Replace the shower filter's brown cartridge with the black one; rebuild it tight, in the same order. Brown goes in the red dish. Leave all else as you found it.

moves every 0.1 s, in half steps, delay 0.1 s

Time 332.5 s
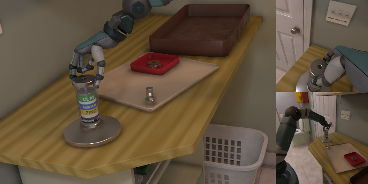C525 R455604496478588458411500545034t515513624i515579626m506545563e577532516

R500508500
R500510500
R501510502
R500508500
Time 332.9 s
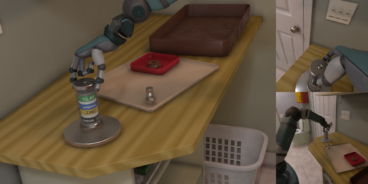C525 R455607496478588458411500545034t515513624i515579626m506545563e576533516

R500508500
R500508500
R501508502
R502506501
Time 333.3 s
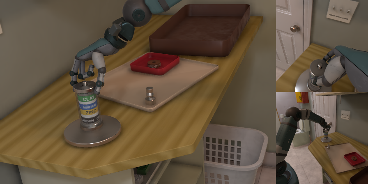C525 R455609496478588458411500545034t515513624i515579626m506545563e576533516

hold
R500502500
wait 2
Rt501509499i501492499
R500502500t499500500i500499500
Rt500498500i500502500
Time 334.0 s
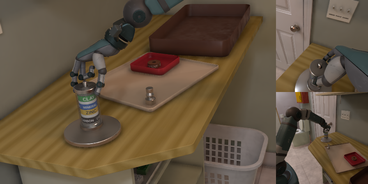C525 R455609497478588458411500545035t516512624i515579626m506545563e576533516

Rt500496500i500504500
Rt500491500i500510500m500499503
Ri500510500m500500506
Rt500495500i500506500m500498507
Rt500499500m500500506
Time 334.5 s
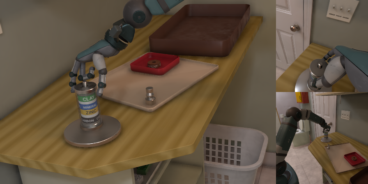C525 R455610496478588458411500545045t515506624i515587626m506544565e576533516

Rm500500505
hold
Rt500501500m500500503
hold
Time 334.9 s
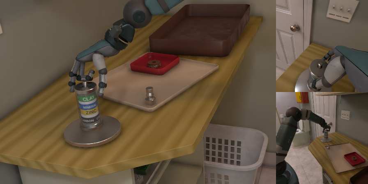C525 R455610496478588458411500545049t515503624i515590626m506544573e576533516

Rm500500501
R500490500
R500472500
R500454500
R500444500
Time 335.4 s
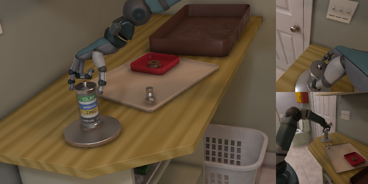C525 R455607496478588458411500545048t515504624i515590626m506543574e576533516

R509452508502500499500
R522466519507496496500
R541486534512492492500
R558504550520488490500
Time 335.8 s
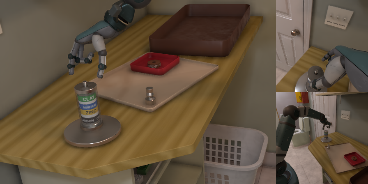C525 R457597498480589459410500544048t515504624i515590626m506543574e580530517

R570518561524484491500
R575524564526480490500
R575528564526480490500
R572532562526480490500
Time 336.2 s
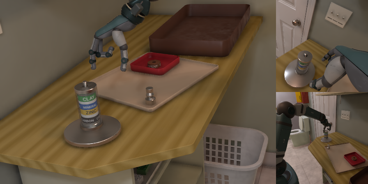C525 R472600511490596473406499534048t515504624i515590626m506543574e590524520

R567538558524480491500
R564544554523480493500
R556550548519482494500
R545556541517486495500
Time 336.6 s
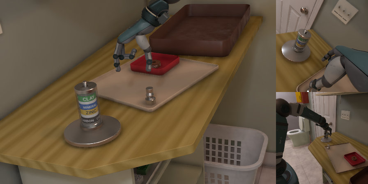C525 R487609524498600491402499519048t515504624i515590626m506543574e598521523

R532556530512490497500
R517548516506494498500
R507532508
R501514504
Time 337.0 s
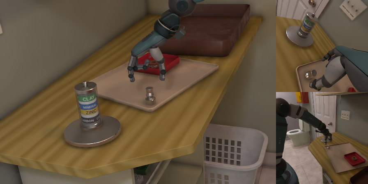C525 R495620530500600500401500511048t515504624i515590626m506543574e598521524

R501502502500500500500
hold
hold
R501516502t500512500i500489500
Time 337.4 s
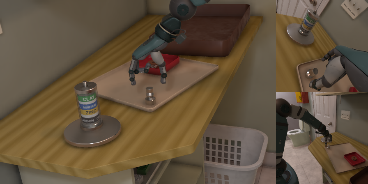C525 R495622531500600500401500510048t515504624i515590626m506543574e598521524

R501530502
R501532502t500512500i500490500
R502526499t500510500i500489500
R500514500t500499500i500498500
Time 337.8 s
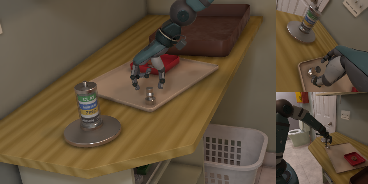C525 R495627531500600500401500511032t515515624i515580626m506543574e595522524

R500506500t500505499i501493499m500500498
Rt500502500i500496500m501500500
Ri500496500m500500501
Rt500503500m500500501
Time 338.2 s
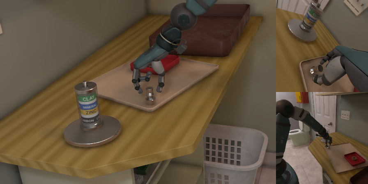C525 R495629531500600500401500511023t516520624i516572625m506543573e594523524

Rt500505499i500495499m500500499
Rt500504500i500494500m500501500
Rt500503500m499500500
Rt500502500i500496500m500500501
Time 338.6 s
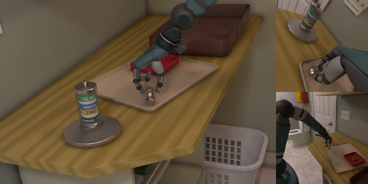C525 R495629531500600500401500511016t516524624i515567625m506544574e594523524

Rt499503500i500495500
Rt499503500i500495500
Rt499503500i500495500
Rt500504501i500499500
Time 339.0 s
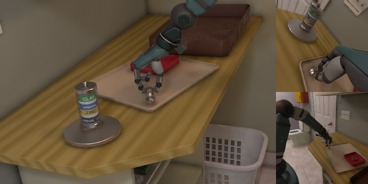C525 R495629531500600500401500511011t515527624i515563626m507543574e594523524

Rt500504500
Rt501504499i501493498m500500499
Rt501509497i502486496m500500497
Rt501513496i503482494
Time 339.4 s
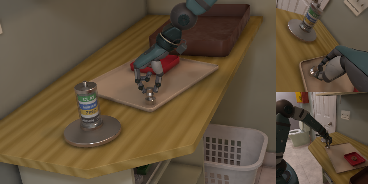C525 R495629531500600500401500511009t515529624i516562626m507544574e594523524

R500496500t501514496m500500497
R500482500t501516496m500500497
R498464499m500500497
R492440494m500500497
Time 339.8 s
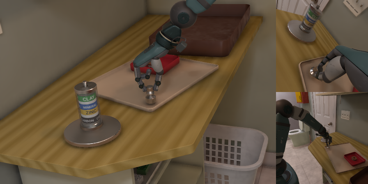C525 R495628531500600500401500511008t515528624i516560625m507544571e595522524

R486422487500496500500
R472416475500494500500t502516495m500500497
R458418462500492500500
R447428453500490500500m500500497
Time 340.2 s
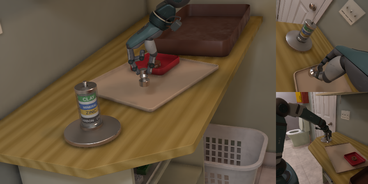C525 R490610527500600500400500507008t515529624i516560625m507544567e599521523

R441436446500488500500
R435446442500488500500m500500497
R432452438500490500500
R432458438499490502500
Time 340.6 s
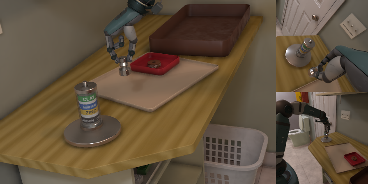C525 R477597516501600500400501499008t515529624i516560625m507544564e593523521

R434462438499490502500m500501499
R435466440500490500500
R438472443500492500500
R446482449499492502500
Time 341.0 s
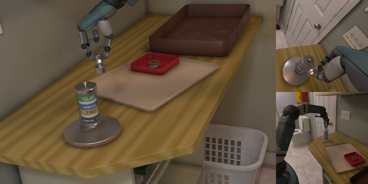C525 R462589503501600500400501491008t515529624i516560625m507545562e580530517

R457494460
R474510476
R489520491500498500500
R499514498
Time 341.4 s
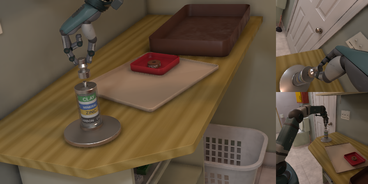C525 R454589496500600500401500488009t515529624i516560625m507545562e571538514

hold
hold
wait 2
R500500500
R498502501
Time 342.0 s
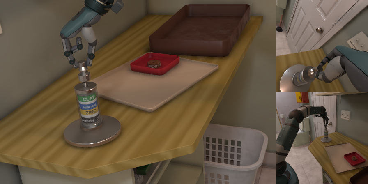C525 R454590496500600500401500488009t515529624i516560625m507545562e570538514

R498504501
R498506501
R500506500
R501506502
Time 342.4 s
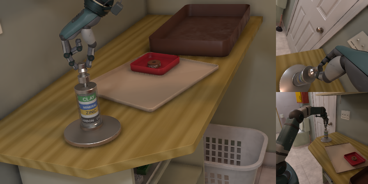C525 R454592496500600500401500488009t515529624i516560625m507545562e570538514

R501508502
R500508500t503516495
R500508500
R500506500
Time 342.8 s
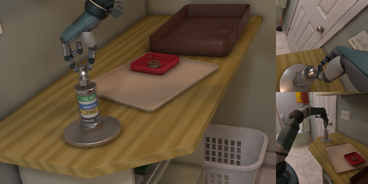C525 R454594496500600500401500488009t515529624i516560625m507545562e570538514

R502506499
R500506500500500500500
R500506500
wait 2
Rt501506498i501494498m500500501
Rt500496500i500504500m500500502
Rt498496500i501505500m500500503
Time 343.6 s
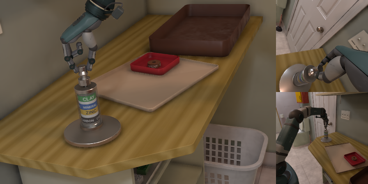C525 R454594496500600500401500488009t515528624i516560625m507545563e570538514

Rt494498500i506503500
Rt489502500i511498500m500500502
Rt487506500i513494500m500499502
Rt491507500i508493500
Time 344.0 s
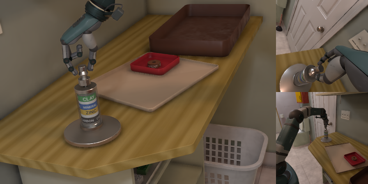C525 R454595496500600500401500488012t507527624i525563626m507545566e570538514

Rt499509500i501491499m500500502
Rt507511499i495488497
Rt510512498i493487496
Rt511507500i494490497m500500501
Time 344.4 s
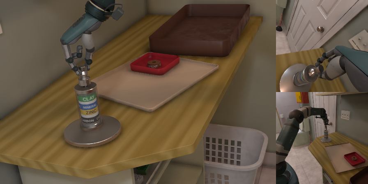C525 R454595496500600500401500488000t503535624i529555625m507544568e570538514

Rt511506499
Ri494491496
Rt511508497i493490495
Rt511509497i493490495
